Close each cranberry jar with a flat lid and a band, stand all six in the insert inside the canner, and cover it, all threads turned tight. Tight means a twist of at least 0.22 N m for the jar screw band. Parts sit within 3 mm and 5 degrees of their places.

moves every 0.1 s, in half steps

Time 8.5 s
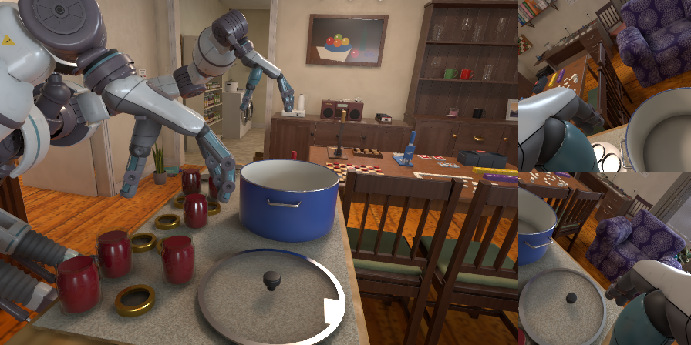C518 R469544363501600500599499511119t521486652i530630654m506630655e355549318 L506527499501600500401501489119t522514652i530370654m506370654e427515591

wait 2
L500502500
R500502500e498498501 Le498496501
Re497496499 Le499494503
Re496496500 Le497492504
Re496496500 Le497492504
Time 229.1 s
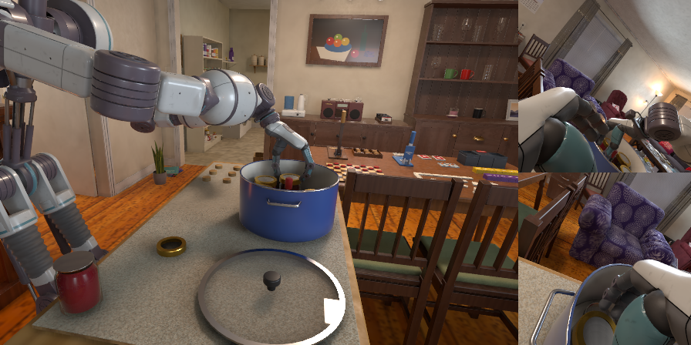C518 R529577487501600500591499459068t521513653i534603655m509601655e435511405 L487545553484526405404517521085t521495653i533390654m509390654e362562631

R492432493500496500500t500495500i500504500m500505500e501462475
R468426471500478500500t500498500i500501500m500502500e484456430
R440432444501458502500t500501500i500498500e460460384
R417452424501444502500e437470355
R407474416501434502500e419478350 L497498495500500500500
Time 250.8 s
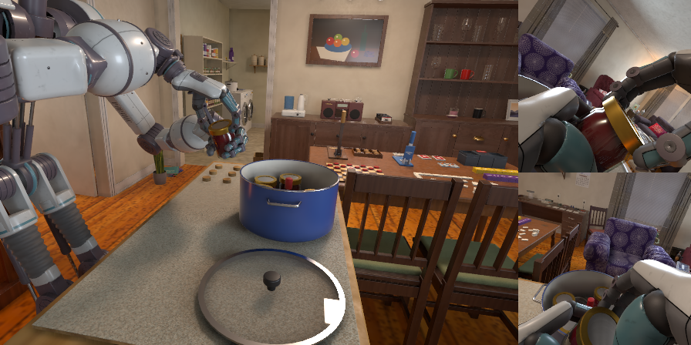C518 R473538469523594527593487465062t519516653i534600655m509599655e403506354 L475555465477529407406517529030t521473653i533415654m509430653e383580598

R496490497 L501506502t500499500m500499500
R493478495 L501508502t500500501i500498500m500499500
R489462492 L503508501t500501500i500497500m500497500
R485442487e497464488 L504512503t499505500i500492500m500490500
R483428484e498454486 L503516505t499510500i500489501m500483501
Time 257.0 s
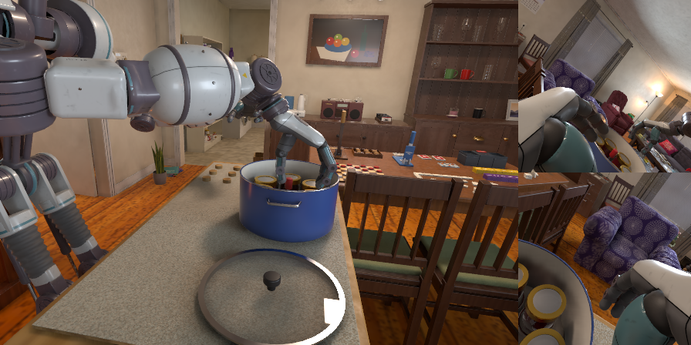C518 R527562426500600500600500490071t521512653i533604655m509603654e408509359 L486545553484525405404517521084t522494653i534390655m509390654e361561632

R459506382504434500500e410484414
R462510392503438501500e424488434
R462516398503442501500e436494451
R466516401503444501500
R468530405503442501500
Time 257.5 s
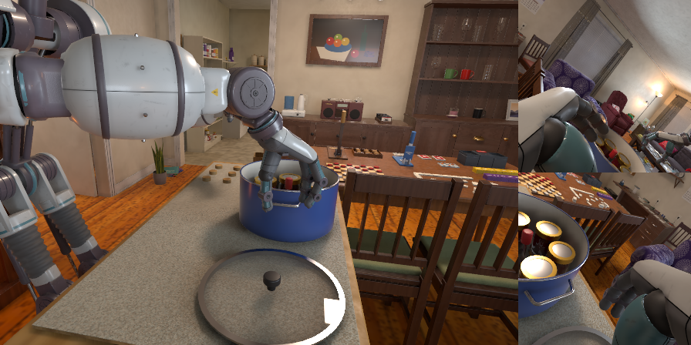C518 R517564401500600501592500540071t521512653i533604655m509603654e389506342 L486545553484525405404517521084t522494653i534390655m509390654e361561632

R468548411500442500500
R472564423500448500500
R483574451501462502500
R494574478501478502500
R498546496499490503500
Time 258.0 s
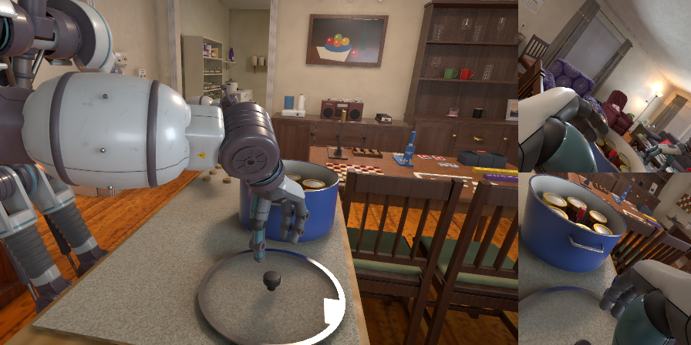C518 R511580382500600501565499576071t521512653i533604655m509603654e387515343 L486545552484526405404517521084t522494653i534390655m509390654e361561632

R500514500
R500498500500500500500
hold
hold
hold
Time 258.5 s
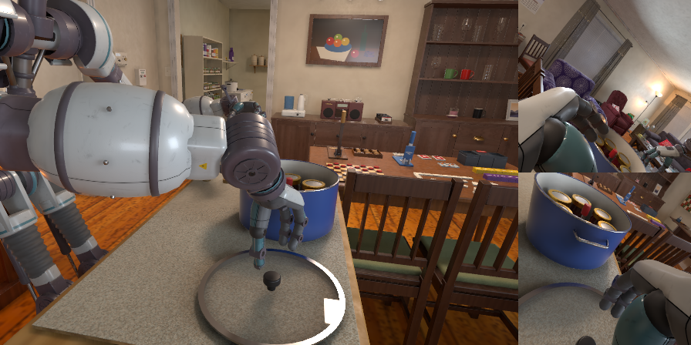C518 R511582382500600501564500576071t521512653i533604655m509603654e387515344 L486545553484525405404517521084t522494653i534390655m509390654e361561632

hold
R503500501e502492499
hold
hold
hold
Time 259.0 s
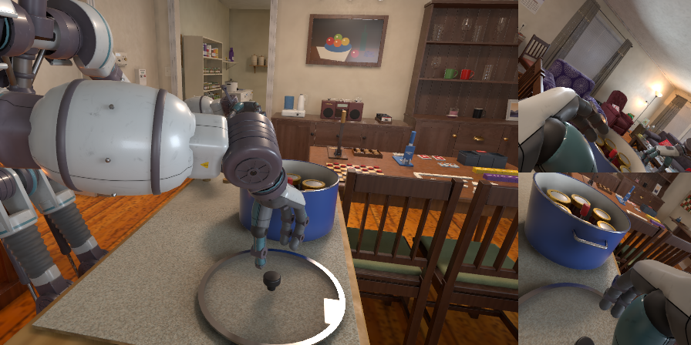C518 R511582382500600501565500576071t521512653i533604655m509603654e388514344 L486545553484525405404517521084t522494653i534390655m509390654e361561632

hold
R498526496
R497550495497500499500t500504500i500496500m500496500
R496564495t500507500i500493500m500493500
R498556496t500510500i500490500m500490500
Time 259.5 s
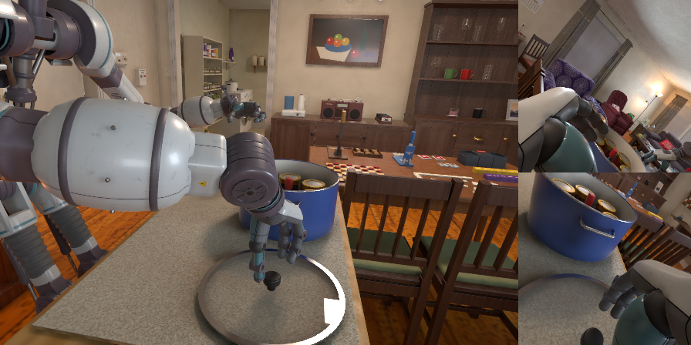C518 R511590381500600500565500576065t521515653i533600655m509600654e387518345 L486545553484525405404517521084t522494653i534390655m509390654e361561632

R499546498t500499500i500499500m500499500
R500532500t500507499i500496499m500497499
R500518500t500499500i500498500m500499500
R500514500t500504500i500495500m500496500
Rt500504500i500496500m500496501
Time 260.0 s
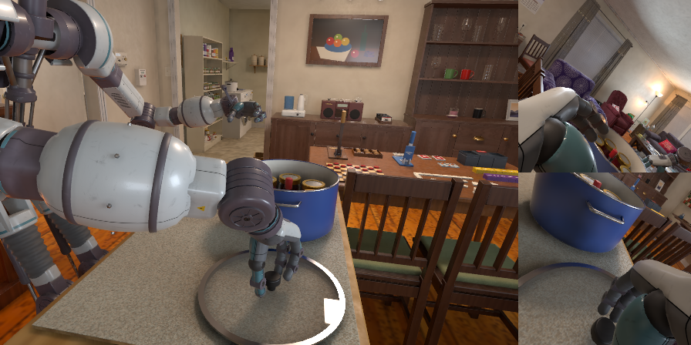C518 R511598381500600500564500576053t521521653i533594654m509595654e388522347 L486545553484525405404517521084t522494653i534390655m509390654e361561632

hold
Rt500509499i500496500m499496500
Rt501519497i499490499m499491498
Rt500501500i500499500m500498500
R500502500t500499501i501498500m500497500
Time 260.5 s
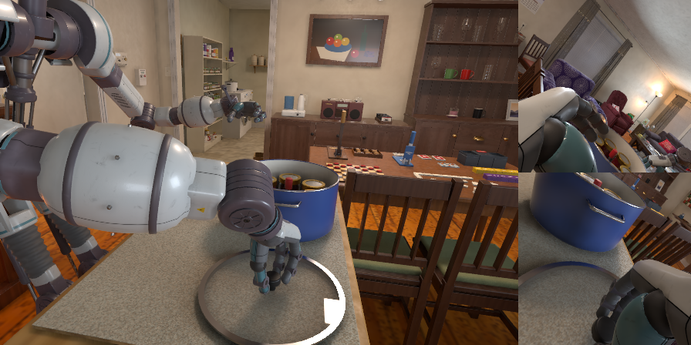C518 R511599381500600499565500576032t522533652i533585654m509586653e388522347 L486545553484525405404517521084t522494653i534390655m509390654e361561632

Rt499493501i501502501m500497501
Ri500501500
Rt500498500m500496500
Ri500501500m500495500
Rm500495500
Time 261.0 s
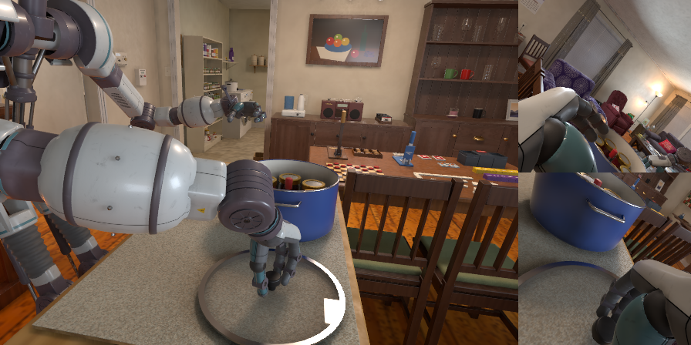C518 R511599381500600499565500576037t521527653i533588654m509582654e388522347 L486545553484525405404517521084t522494653i534390655m509390654e361561632

Ri500501500m500495500
Rt501509498i500496499m500497498
Rt502521495i499491498m500492496
Rt503531492i499486497m499487494
Rt502524494i499490498m499488495
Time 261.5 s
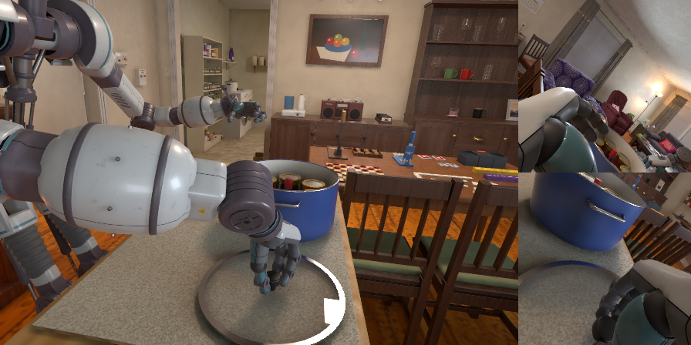C518 R511599381500600499564501576026t522535652i533583653m509579654e388522347 L487545553484525405404517521084t522494653i534390655m509390654e361561632

Rt501518496m499488496
Rt501516496i499492498m500489496
hold
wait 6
R501496502t501518495i499492498
R501486502t501521494i499490498m500487495
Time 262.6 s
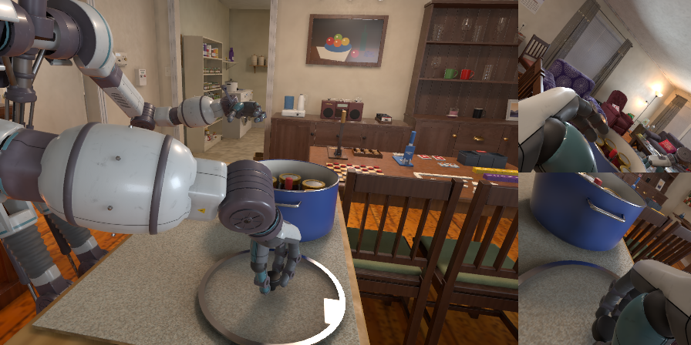C518 R511599381500600499565501576025t522535652i534583654m509579654e388522347 L486545553484525405404517521084t522494653i534390655m509390654e361561632

R500460500t501518495i499492498m500489495e497476488
R499426498t501521494i498490498m499487495e493462481
R499390498t502525492i498489497m499486494e491454477
R499378503t502526491i498488497e495452480
R501370506t502529491i499486497m500484494e498448481
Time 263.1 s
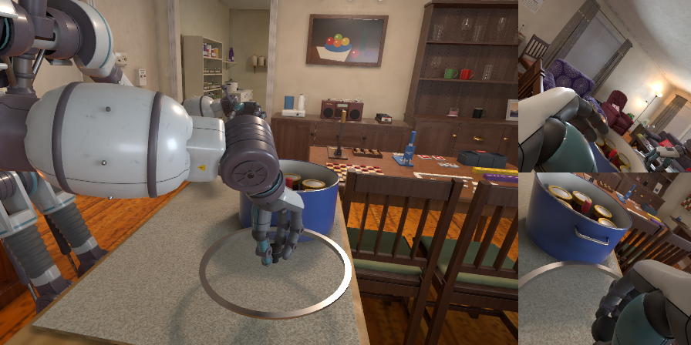C518 R511579381500600499565500576025t522535652i533582654m509578654e387513343 L486545552484525405404517521084t522494653i534390655m509390654e361561632

R504374518e505450487
R509400551i498486496e518464500
R515426586e530476512
R520452612e540486523
R520472621e546494531
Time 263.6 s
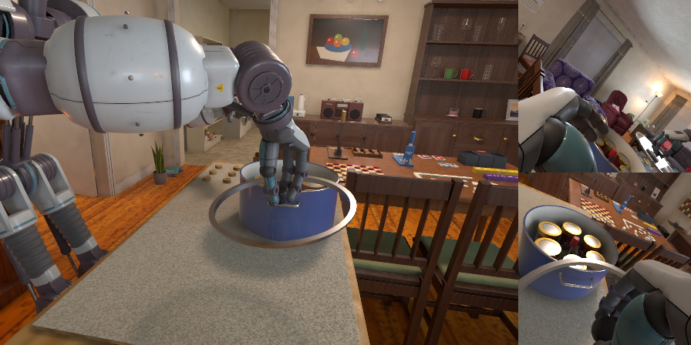C518 R514556397500600499565500576022t521535653i533581654m509575654e392505344 L486545552484525405404517521084t522494653i534390655m509390654e361561632

R519484624e549500537
R519488624e550500540
R519492624502500499500e553502546
R519492624e555502549
R520492626e555502554
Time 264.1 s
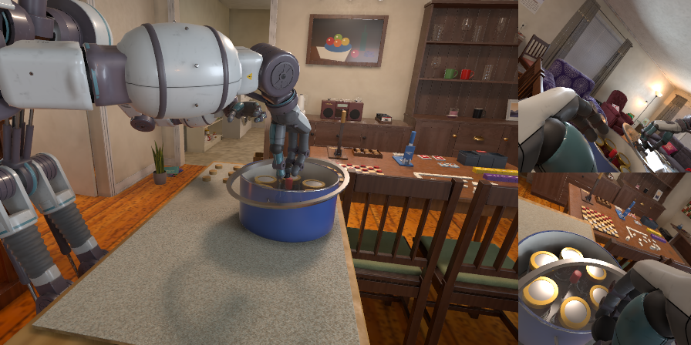C518 R519554426500600500565501576022t521535653i533581654m509575654e406505355 L487545552484525405404517521084t522494653i534390655m509390654e361561632

R518496626e556502557
R519492624e556498562
R519492619t503529490m499488495e553498565
R517492605e546498560
R511496583e536500547
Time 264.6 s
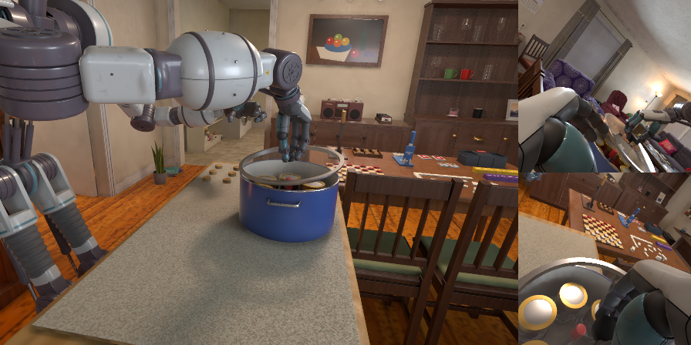C518 R525554461500600500564500576022t521535653i533581654m509575654e420505372 L487545553484525405404517521084t522494653i534390655m509390654e361561632

R506496546e519500526
Re505498506
R498492496502500499500
hold
R499498498501500502500
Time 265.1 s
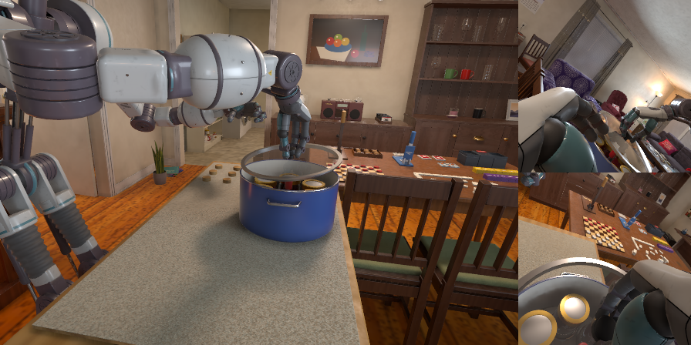C518 R525554467499600500565500576022t521535653i533581654m509575654e422505375 L487545552484525405404517521084t522494653i534390655m509390654e361561632

R504512498493500514500
R506532495489500528500
R505538496492500524500
R503534496495500513500
R498524496
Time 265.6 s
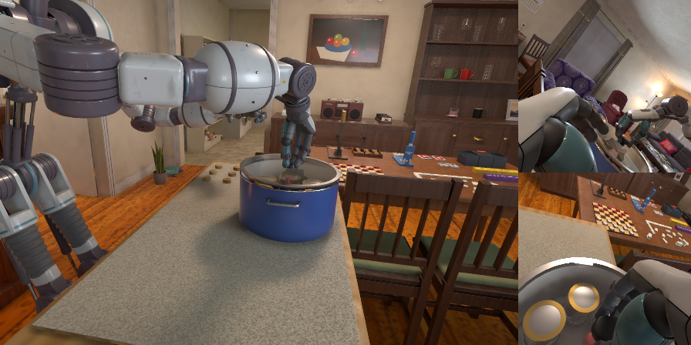C518 R526562466484599495563514576022t521535653i533581654m509575654e427506383 L487545553484525405404517521084t522494653i534390655m509390654e361561632

R498512496
R497502499
hold
hold
R500498500
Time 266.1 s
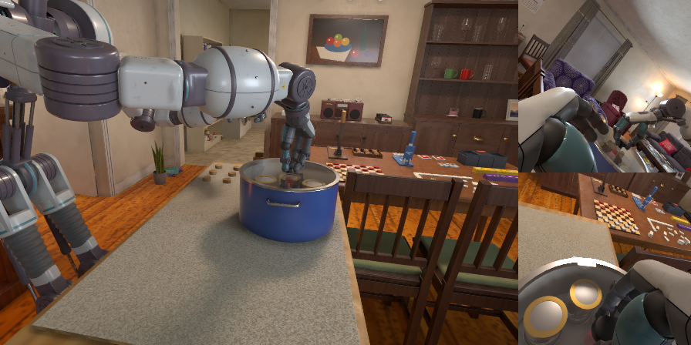C518 R526564465484599494563515576022t521535653i533581654m509575654e427507383 L487545553484525405404517521084t522494653i534390655m509390654e361561632

R499502498t503522493i499491498m499491497
R500500500t501508498i500497499m500497499
Rt500499500i500501500m500501500
R500498500
Ri500501500m500501500
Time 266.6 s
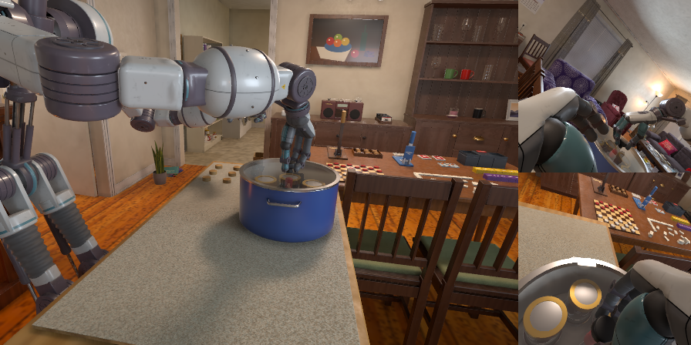C518 R526564465484599494563515576025t521533653i534582654m509576654e427507383 L486545553484525405404517521084t522494653i534390655m509390654e361561632

Rt500499500i500501500m500501500
Rt500497500i500503500m500503500
Rt500493500i500508501m500510501
R500496500t500491500i499514500m500518500
R500484500t500490500i499519500m500521500
R500470500t500492500i499516500m500521500e503478496
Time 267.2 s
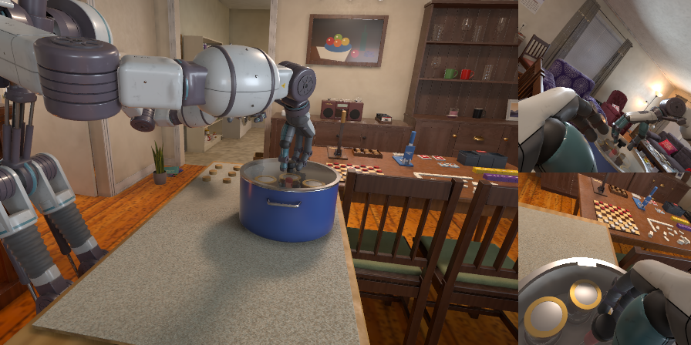C518 R525562465484599495563515576049t521524653i533596654m509593654e427506383 L486545553484525405404517521084t522494653i534390655m509390654e361561632

R500448500i500504500m500507500
R497434493i501496500m500498500
R480428467i501493500m500494500
R466428439
R450444415e454472422
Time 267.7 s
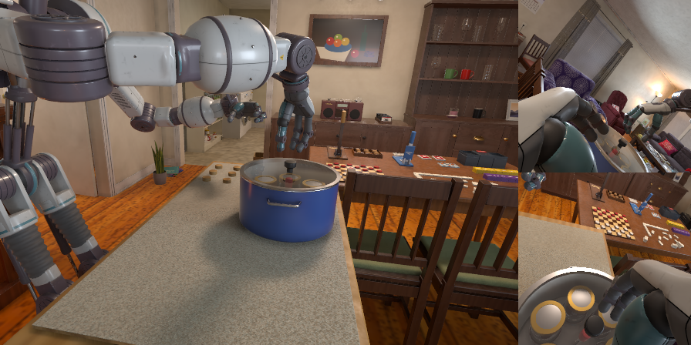C518 R522546459484599494563515576057t521519653i534597654m509597654e424499376 L487545553484525405404517521084t522494653i534390655m509390654e361561632

R443464403i500499500e442480415
R440478398e433490415
R440486398e431498420
R440492398e426498424
R442494401e427498431
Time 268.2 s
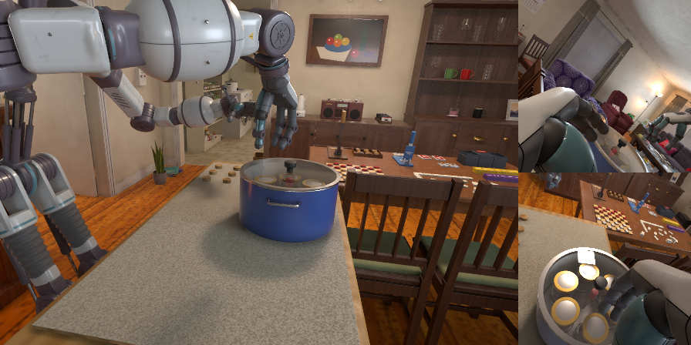C518 R506540433485599494563514576057t521519653i534597654m509596654e407496354 L486545553484525405404517521084t522494653i534390655m509390654e361561632

R450492413e436496444
R459498433e449498458
R478498464
R494500487
hold
